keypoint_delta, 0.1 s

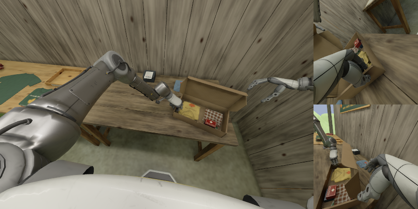R 579 440 422, -47 88 -5, -45 -19 87, 78, tips 11 4 134, 25 98 136, 6 98 135, -12 99 132. L 146 672 488, 12 97 23, -89 0 46, 6, tips 17 -42 133, 24 -63 135, 7 -64 135, -11 -65 131. Base. Head 9 52. Camera 734, 0 79 62, 100 0 0

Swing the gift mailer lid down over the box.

R500500500503501496499499504t500500500i500500500m500500500r500500500 L499500487503500497493500504t500491497i499506498m500502499r500501499 B500500500
